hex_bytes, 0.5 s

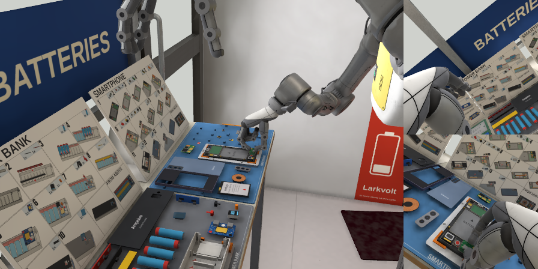R 159 579 1093, -5 99 -16, -98 -2 19, 1, tips 18 39 122, 19 64 123, 7 48 74, -11 45 66. L -37 118 542, 0 100 0, 96 0 -27, 104, tips 9 10 133, 25 -112 135, 6 -113 135, -11 -113 131. Base. Camera 1464, 0 43 90, 100 1 0

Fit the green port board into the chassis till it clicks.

7FC80584C8017FB811FFF800800800800800800800800800800800800800800800800800800000800800800800800800800800800800800800800800800
